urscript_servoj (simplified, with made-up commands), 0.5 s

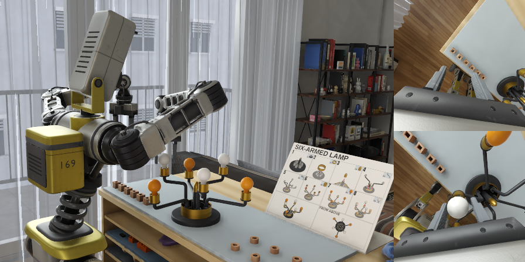R joints 117 9 -104 99 115 -78 27, 364 28 213, 1 -1 -100, 84 -54 1, 54. L joints 115 71 -95 106 -77 106 -118, 391 349 268, 0 0 -100, 43 -90 0, 60. Torso joints 441. Base. Camera -585 -1176 613, 66 73 -18, 74 -67 3
right: servoj([2.0466, 0.1544, -1.8154, 1.7338, 2.0120, -1.3630, 0.4758])
right: rq_move(131)
left: servoj([2.0100, 1.2325, -1.6555, 1.8420, -1.3423, 1.8497, -2.0604])
left: rq_move(116)
set_torso([0.441])
set_base([0.000, 0.000, 0.0000])

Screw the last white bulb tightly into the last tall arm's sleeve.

right: servoj([1.9445, 0.1736, -1.7064, 1.7369, 1.9174, -1.4615, -0.5098])
left: servoj([2.0102, 1.2328, -1.6552, 1.8421, -1.3420, 1.8505, -2.0605])
set_base([0.000, 0.000, 0.0001])
